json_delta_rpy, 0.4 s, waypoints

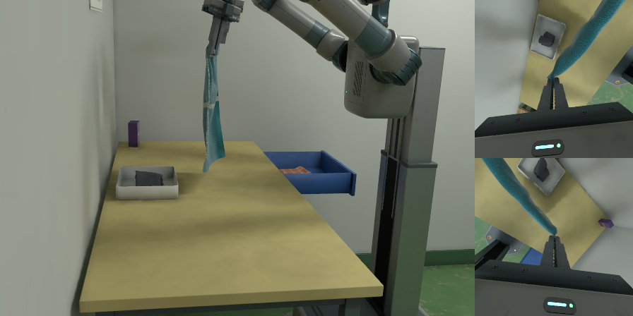R 612 -176 662, 14 -16 -98, 49 -85 21, 3. L 674 77 629, 22 14 -96, -84 -48 -26, 5. Base. Camera 875 1852 708, -16 -96 -24, -99 16 4

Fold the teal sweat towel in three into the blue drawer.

{"right": {"position": {"x": -0.1, "y": 0.0, "z": 0.1}, "rotation": {"roll": -0.1, "pitch": 0.0, "yaw": 0.0}, "grip": 0.04}, "left": {"position": {"x": 0.0, "y": 0.2, "z": 0.1}, "grip": 0.05}, "base": {"forward": -0.9, "left": 2.9, "turn_left": -1.5}}
